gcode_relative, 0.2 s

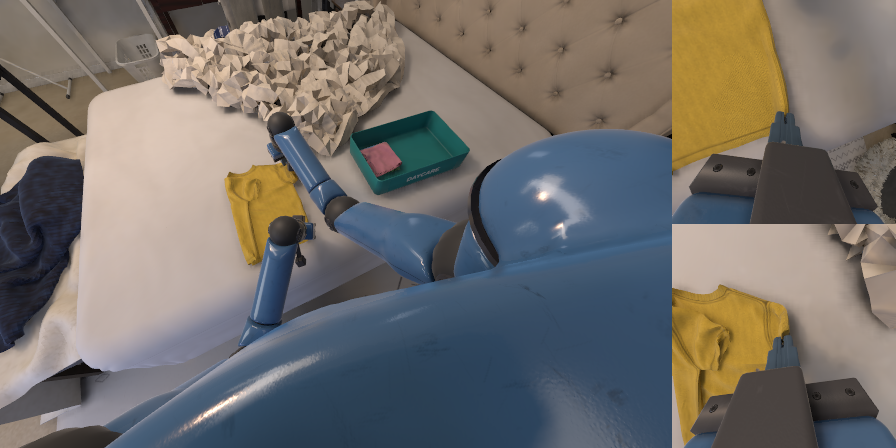R 731 -135 94, 36 2 -93, 11 -99 2, 2. L 439 -94 51, 36 -29 -89, -50 -86 8, 2. Base. Camera 88 -29 735, 42 -21 -88, -45 -89 0

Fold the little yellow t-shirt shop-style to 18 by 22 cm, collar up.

T1 G91 G1 X0.4 Y17.8 Z6.1 A-0.8 B-0.7 C-1.0 S0.0
T2 G91 G1 X0.1 Y7.5 Z3.6 A-2.1 B0.6 C0.7 S3.7
